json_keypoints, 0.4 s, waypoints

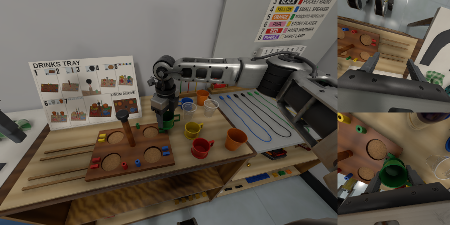R 469 -86 101, -1 0 -100, 67 -74 -1, 65. L 345 300 243, 0 0 -100, 0 100 0, 76. Base. Head -13 41. Camera 122 -19 447, 73 -16 -66, -22 -98 0
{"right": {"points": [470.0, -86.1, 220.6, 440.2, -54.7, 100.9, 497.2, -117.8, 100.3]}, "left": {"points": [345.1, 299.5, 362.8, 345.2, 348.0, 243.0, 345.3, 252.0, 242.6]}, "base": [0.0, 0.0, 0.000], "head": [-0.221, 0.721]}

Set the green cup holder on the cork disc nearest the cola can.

{"right": {"points": [477.1, -18.0, 207.2, 451.1, 10.4, 87.3, 503.1, -45.3, 87.0]}, "left": {"points": [345.0, 299.8, 362.4, 345.1, 348.2, 242.5, 345.2, 252.2, 242.2]}}
